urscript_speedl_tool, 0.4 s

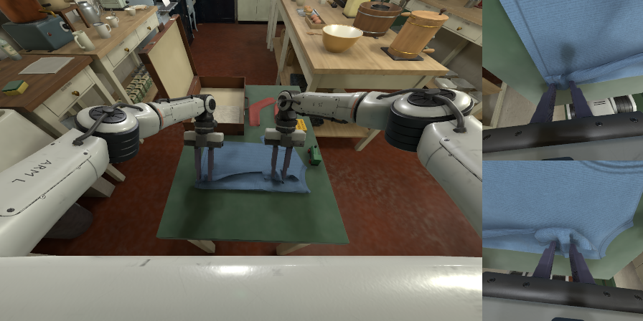R 141 526 308, -3 86 -50, 100 -1 -8, 30. L -137 529 296, -6 77 -64, 100 0 -9, 30. Base. Head 0 55. Camera 564, 0 82 57, 100 0 0

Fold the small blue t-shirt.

speedl(in_tool([0.000, 0.000, 0.000, 0.00, 0.00, 0.00]), a=5) # right
rq_move(176) # right
speedl(in_tool([0.000, -0.013, 0.001, 0.00, 0.00, 0.00]), a=5) # left
rq_move(175) # left
set_base([0.000, 0.000, 0.000])
set_head([0.00, 0.00])
